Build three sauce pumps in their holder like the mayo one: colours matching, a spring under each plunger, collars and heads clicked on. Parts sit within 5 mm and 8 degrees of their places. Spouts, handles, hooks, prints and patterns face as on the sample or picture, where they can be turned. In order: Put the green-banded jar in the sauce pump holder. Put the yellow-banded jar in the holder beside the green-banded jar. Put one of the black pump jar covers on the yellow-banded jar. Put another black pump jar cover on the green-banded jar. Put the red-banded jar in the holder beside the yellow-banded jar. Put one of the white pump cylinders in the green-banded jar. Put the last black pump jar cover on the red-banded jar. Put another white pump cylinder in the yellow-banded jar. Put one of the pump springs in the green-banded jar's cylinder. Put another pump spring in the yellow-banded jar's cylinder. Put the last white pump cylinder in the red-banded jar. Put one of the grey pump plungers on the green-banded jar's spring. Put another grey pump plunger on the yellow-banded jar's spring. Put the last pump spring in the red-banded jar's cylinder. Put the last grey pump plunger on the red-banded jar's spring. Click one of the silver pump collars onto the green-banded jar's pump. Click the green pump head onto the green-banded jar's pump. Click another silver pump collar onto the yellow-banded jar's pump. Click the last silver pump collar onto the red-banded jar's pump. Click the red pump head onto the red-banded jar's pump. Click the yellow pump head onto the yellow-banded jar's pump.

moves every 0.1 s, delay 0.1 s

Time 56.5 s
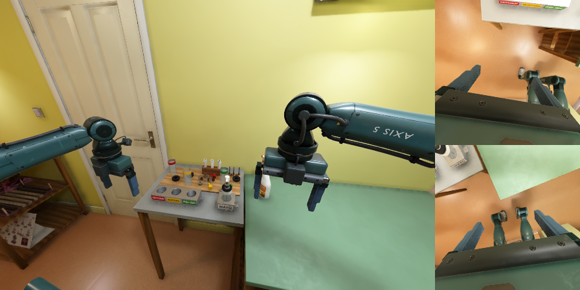C525 R542566316500600500595500469110e605522273 L423585346500600499595500468110e382541285

hold
L501500500
L506499502500498500500
L513497505500495500500
L522495508501492500500
L530494509501489500500
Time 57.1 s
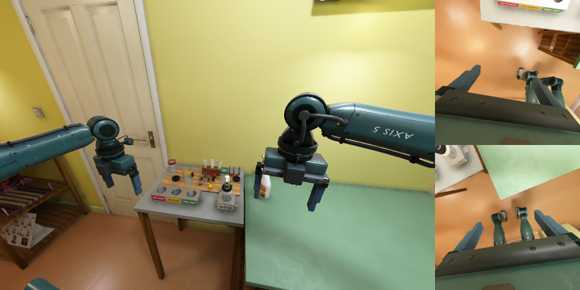C525 R542566316500600500595500469110e605522273 L427584348500600499596500473110e384539289

L538494509501486500500
L544493509501484499500
L549493507501482499500e524485528
L552494504500481499500e527483528
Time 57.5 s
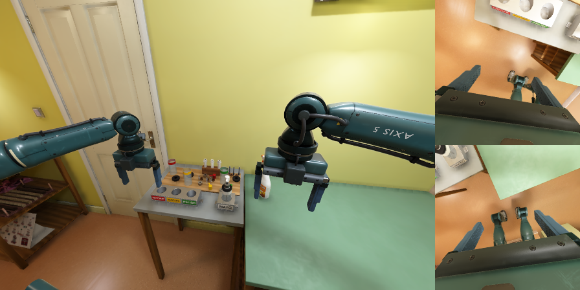C525 R542566316500600500595500469110e605522273 L442582351500600501600500491110e390536298

L554494501500481499500e529486527
L552496498500481499500e531486525
L550497495500482499500
L545497493500484500500
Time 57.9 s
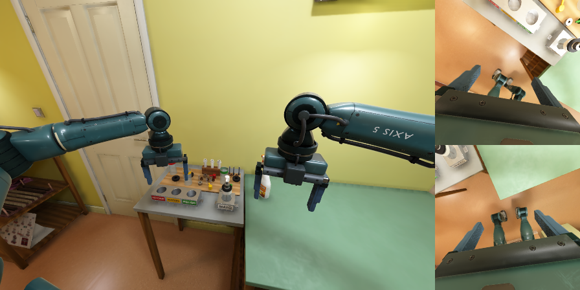C525 R542566316500600500595500469110e605522273 L468579351500600501597500523110e406528312

L539499492499486500500
L531500492499488499500
L522500493500491499500e516493507
L513500495500495500500
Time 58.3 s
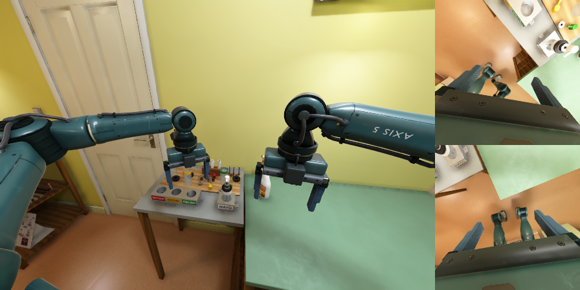C525 R542566316500600500595500469110e605522273 L483579348500600500591500542110e416525317

L506500498500498500500
hold
hold
hold
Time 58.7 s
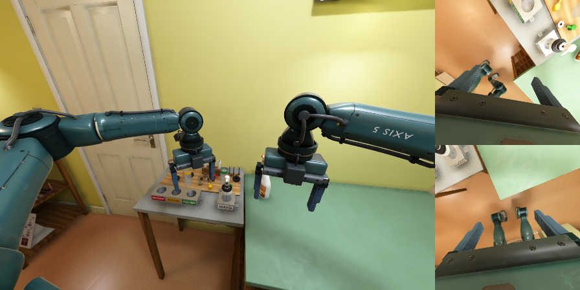C525 R542566316500600500595500469110e605522273 L486579347500600500589500545110e417524317

B501502501
B503505502
B506510503
B509515504
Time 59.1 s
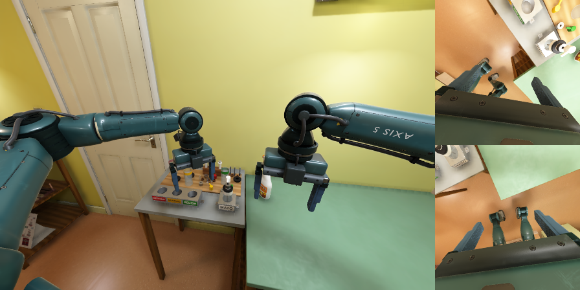C525 R542566316500600500595500469110e605522273 L486579347500600500590500545110e417524317

B511519506
B514523507
B516526508
B518530509
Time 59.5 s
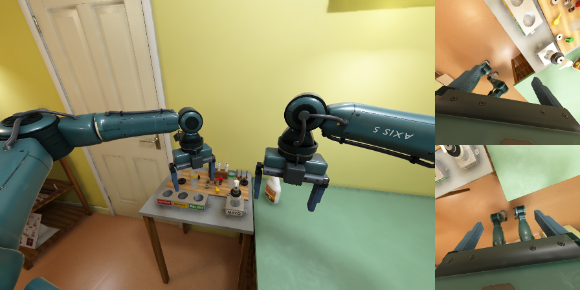C525 R542566316500600500595500469110e606522272 L486579347500600500590500545110e418524316

B519532511
B520534511
B521536511
B521538512
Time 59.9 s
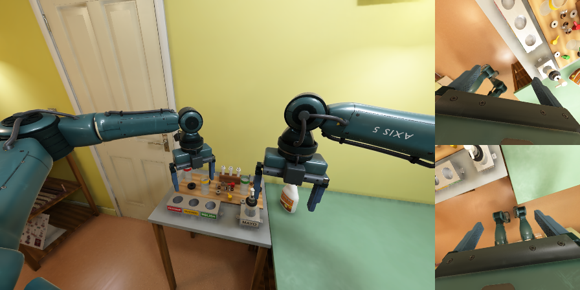C525 R542566316500600500595500469110e606522271 L486579347500600500590500545110e418524316

B522538512
B522537512
B522537512
B521536511
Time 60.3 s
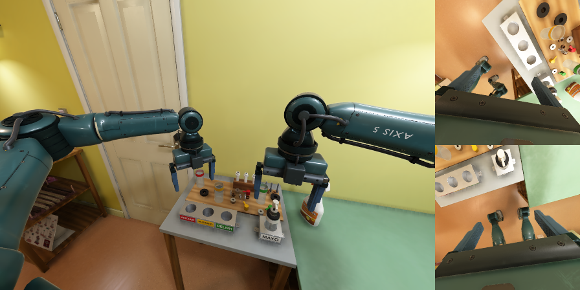C525 R542566316500600500595500469110e606522271 L486579347500600500590500545110e419524316

B520534510
B519532510
B517529510
B515526509
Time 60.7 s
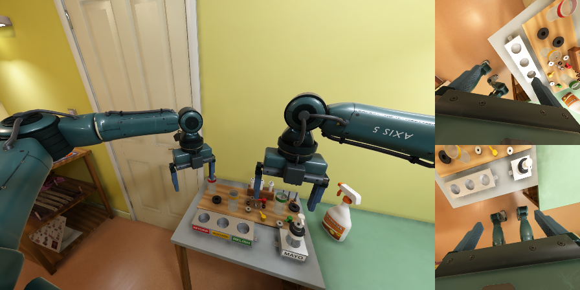C525 R542566316500600500595500469110e606522271 L486579347500600500590500545110e418524316

B513522507
B511518505
B508514504
B505510503
